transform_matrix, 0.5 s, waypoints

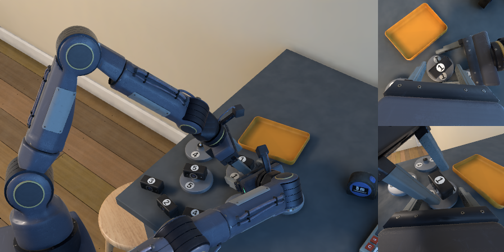R 585 246 888, -26 81 -52, 95 30 0, 89. L 580 255 931, 50 1 -87, 2 -100 0, 74. Camera 357 -824 2162, 7 71 -70, 97 -20 -11
right matrix: -0.157 0.954 -0.256 0.585 0.497 0.301 0.814 0.246 0.853 0.001 -0.522 0.888; gripper: 0.089
left matrix: 0.868 0.024 0.495 0.580 0.021 -1.000 0.011 0.255 0.496 0.001 -0.869 0.931; gripper: 0.074

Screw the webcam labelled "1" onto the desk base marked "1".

right matrix: -0.158 0.954 -0.254 0.585 0.497 0.299 0.814 0.246 0.853 0.002 -0.522 0.888; gripper: 0.073
left matrix: 0.621 0.696 0.360 0.581 0.601 -0.718 0.351 0.256 0.503 -0.002 -0.864 0.927
